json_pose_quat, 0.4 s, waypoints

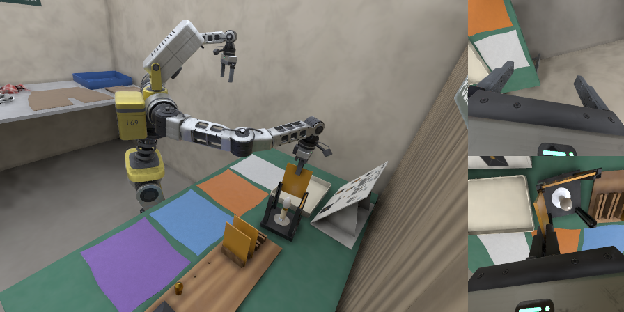R 547 -454 1083, 0 0 -100, -80 -60 0, 3. L 453 190 1312, 0 0 -100, 0 100 0, 110. Base. Camera -99 -1059 1596, 41 76 -50, 91 -41 13
{"right": {"position": [0.547, -0.454, 1.083], "rotation": [0.002, -0.894, 0.449, 0.001], "gripper": 0.003}, "left": {"position": [0.453, 0.190, 1.312], "rotation": [0.000, 0.001, -1.000, 0.000], "gripper": 0.110}, "base": [0.000, 0.000, 0.000]}

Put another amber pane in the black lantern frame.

{"right": {"position": [0.547, -0.454, 1.072], "gripper": 0.000}}
